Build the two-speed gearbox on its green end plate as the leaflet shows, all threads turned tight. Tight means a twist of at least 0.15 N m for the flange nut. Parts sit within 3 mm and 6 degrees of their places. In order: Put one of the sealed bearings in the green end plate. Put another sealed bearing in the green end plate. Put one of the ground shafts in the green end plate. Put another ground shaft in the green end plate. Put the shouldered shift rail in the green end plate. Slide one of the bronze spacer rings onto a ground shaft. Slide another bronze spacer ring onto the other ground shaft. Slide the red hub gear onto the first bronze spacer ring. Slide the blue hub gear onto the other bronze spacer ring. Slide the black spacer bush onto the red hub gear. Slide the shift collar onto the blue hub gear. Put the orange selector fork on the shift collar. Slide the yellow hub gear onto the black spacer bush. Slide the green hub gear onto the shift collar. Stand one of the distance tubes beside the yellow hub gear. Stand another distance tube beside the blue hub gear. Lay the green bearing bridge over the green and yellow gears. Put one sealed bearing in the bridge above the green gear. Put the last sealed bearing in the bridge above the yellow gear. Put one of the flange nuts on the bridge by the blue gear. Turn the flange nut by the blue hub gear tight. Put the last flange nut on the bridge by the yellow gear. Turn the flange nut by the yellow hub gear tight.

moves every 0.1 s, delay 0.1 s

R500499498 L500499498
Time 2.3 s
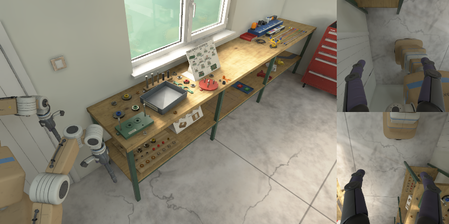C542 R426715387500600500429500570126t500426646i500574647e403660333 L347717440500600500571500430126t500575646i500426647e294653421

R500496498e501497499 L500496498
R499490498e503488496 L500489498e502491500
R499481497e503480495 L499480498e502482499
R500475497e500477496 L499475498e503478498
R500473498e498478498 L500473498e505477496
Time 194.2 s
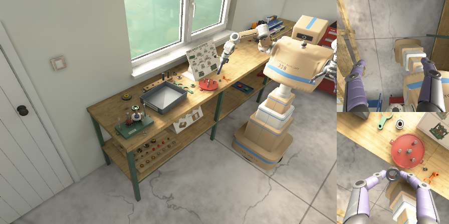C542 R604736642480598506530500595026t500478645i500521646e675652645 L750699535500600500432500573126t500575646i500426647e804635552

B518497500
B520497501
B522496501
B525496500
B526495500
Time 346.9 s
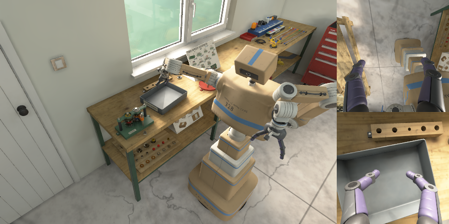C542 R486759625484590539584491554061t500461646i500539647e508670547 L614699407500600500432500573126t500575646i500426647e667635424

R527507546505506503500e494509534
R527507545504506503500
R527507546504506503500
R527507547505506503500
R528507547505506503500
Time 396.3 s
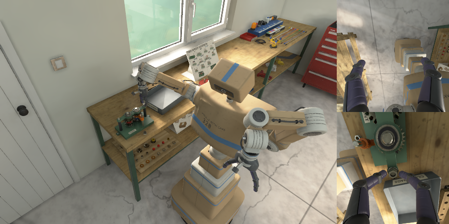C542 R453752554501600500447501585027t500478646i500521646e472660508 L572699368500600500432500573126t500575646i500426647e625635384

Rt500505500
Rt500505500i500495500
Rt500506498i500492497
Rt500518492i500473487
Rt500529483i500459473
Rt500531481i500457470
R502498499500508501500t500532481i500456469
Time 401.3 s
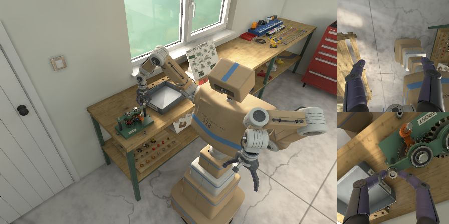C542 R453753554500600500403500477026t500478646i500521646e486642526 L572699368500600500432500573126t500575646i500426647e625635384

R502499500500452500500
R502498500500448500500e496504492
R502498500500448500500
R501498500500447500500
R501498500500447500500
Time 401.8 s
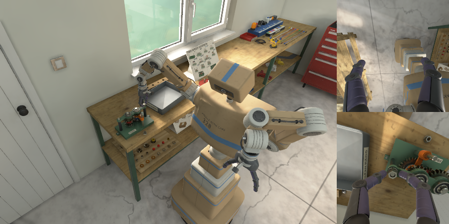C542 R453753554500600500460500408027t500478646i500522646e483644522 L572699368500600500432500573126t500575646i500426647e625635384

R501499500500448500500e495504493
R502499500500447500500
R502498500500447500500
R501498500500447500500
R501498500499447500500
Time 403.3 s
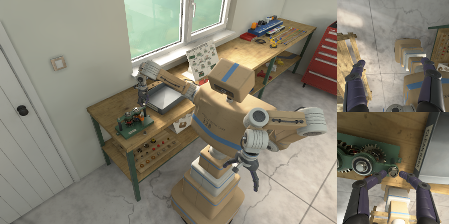C542 R453753554500600500554500584027t500478646i500522646e475655510 L572699368500600500432500573126t500575646i500426647e625635384

R501498501500448500500
R502498500500448500500
R502499500500449500500
R501499500499455500500
R501498500499464500500e498503500
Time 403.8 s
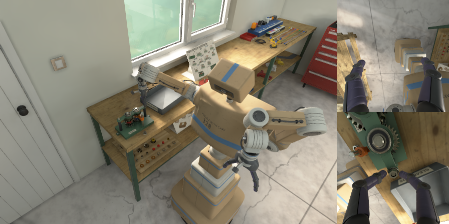C542 R453753554500600500461500592027t500478646i500522646e473659508 L572699368500600500432500573126t500575646i500426647e625635384

R502498501500480500500
hold
R502499500500499500500
hold
Rt500504500i500496500
R501498500
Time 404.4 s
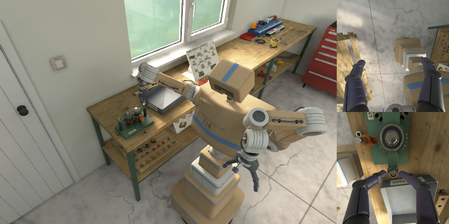C542 R453753554500600500438500579027t500478646i500522646e472660508 L572699368500600500432500573126t500575646i500426647e625635384

Rt500504500i500496500
Rt500504500i500496500
Rt500504500i500496500
Rt500504500i500496500
Rt500507497i500487495
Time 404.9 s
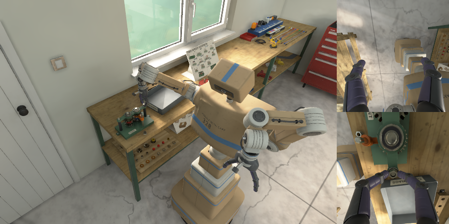C542 R453753554500600500439500579017t500483646i500517647e472660508 L572699368500600500432500573126t500575646i500426647e625635384

Rt500519490i500470484
R501499500500502500500t500530482i500457470
R502498500500514500500t500530482i500457470
R502498500500529500500t500530482i500456469
R502498500500541500500
R502498500500548500500e505491503
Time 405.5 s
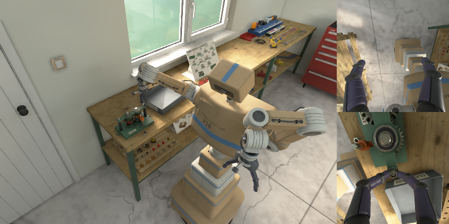C542 R453753554500600500458500591012t500486645i500515646e472659508 L572699368500600500432500573126t500575646i500426647e625635384

R502498500500553500500
R502498500500553500500
R502498500500553500500
R502498499500553501500
R502498500500553501500e506491506
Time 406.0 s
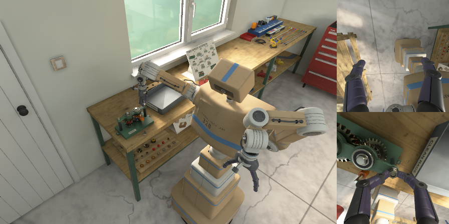C542 R453753554501600500550499587012t500486645i500515646e474655510 L572699368500600500432500573126t500575646i500426647e625635384

R502498500500552500500
R502498499500553500500
R502498499500554501500
R502498499500553501500e506492507
R502498499500553501500
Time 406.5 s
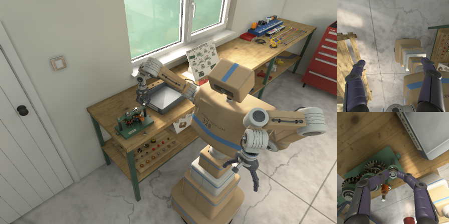C542 R453753554501600501600499505012t500486645i500514646e477652513 L572699368500600500432500573126t500575646i500426647e625635384

R502498499500553501500
R502498499500553500500
R502498499500553500500
R502498499500553501500e506493508
R502498499500553501500
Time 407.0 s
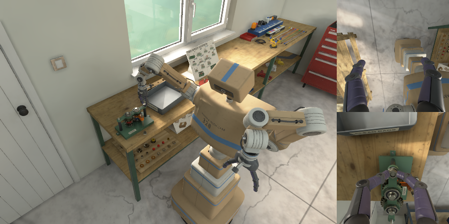C542 R453753554501600500559499419012t500486645i500514645e480648516 L572699368500600500432500573126t500575646i500426647e625635384

R502498499500553501500
R502498499500552500500
R501498499500552500500e505495508
R501498499501552500500
R502498499501553500500
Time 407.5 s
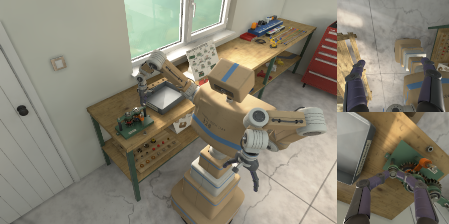C542 R453753554500600500465500406012t500486645i500514645e483645521 L572699368500600500432500573126t500575646i500426647e625635384

R501498499500553500500
R501498499500552500500e505495510
R502498500500546500500
R502498500500536500500
R501498499501520500500
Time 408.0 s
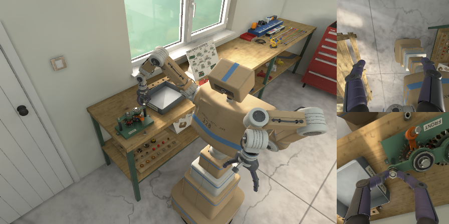C542 R453753554500600500403500475012t500486645i500515646e485642526 L572699368500600500432500573126t500575646i500426647e625635384

hold
R501498500500501500500
hold
hold
Rt500516493i500475488
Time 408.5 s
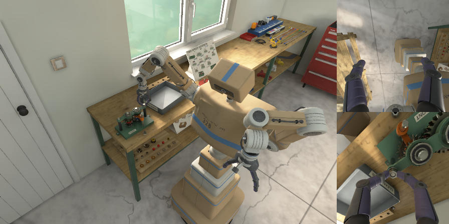C542 R453753554500600500400500493013t500485645i500515646e486642526 L572699368500600500432500573126t500575646i500426647e625635384

Rt500501500i500499500
Rt500498500i500502500
Rt500496500i500504500
hold
Ri500503500
Rt500498500
Rt500498500i500503500
R502498500500492500500t500497500
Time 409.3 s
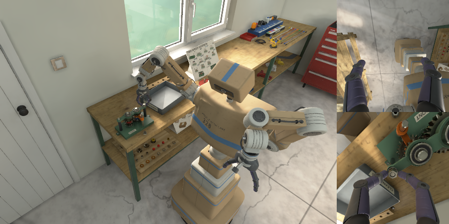C542 R453753554500600500400500493023t500480645i500520646e486642526 L572699368500600500432500573126t500575646i500426647e625635384

R502498500500479500500t500498501
R502499500500465500500
R501499500500455500500
R501498500500449500500e496504493
R502498500500449500500
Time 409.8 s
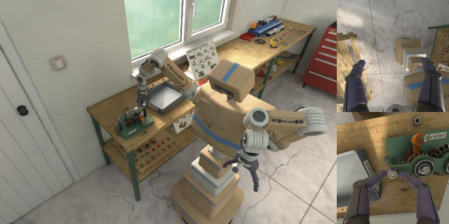C542 R453753554500600500421500439027t500478646i500521646e484643524 L572699368500600500432500573126t500575646i500426647e625635384

R502498500500448500500
R501498500500448500500
R501499500500447500500
R501499500500447500500e495505494
R501498500500448500500
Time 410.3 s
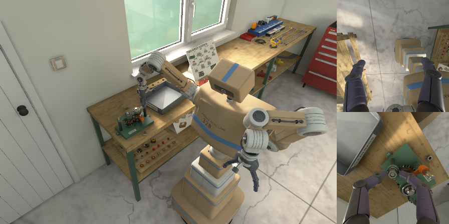C542 R453753554500600500507500400027t500478646i500521646e481646519 L572699368500600500432500573126t500575646i500426647e625635384

R502498500500448500500
R502498500500447500500
R502498500500447500500
R501498500500448500500e496506495
R501499500500447500500
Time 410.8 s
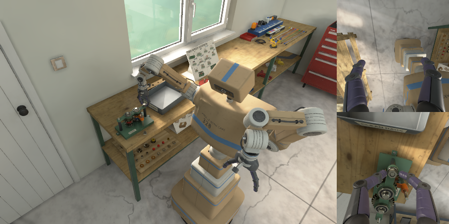C542 R453753554500600500587500451027t500478646i500522646e479649515 L572699368500600500432500573126t500575646i500426647e625635384

R501499500500447500500
R501498500500447500500
R502498500500449500500
R502499500500449500500e496505497
R502499500499448500500
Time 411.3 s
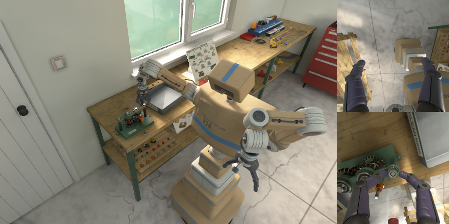C542 R453753554500600501589499546027t500478646i500522646e476653511 L572699368500600500432500573126t500575646i500426647e625635384

R501498500499447500500
R501498501500448500500
R501499500500447500500
R502499500500448500500e497507495
R502498500500447500500
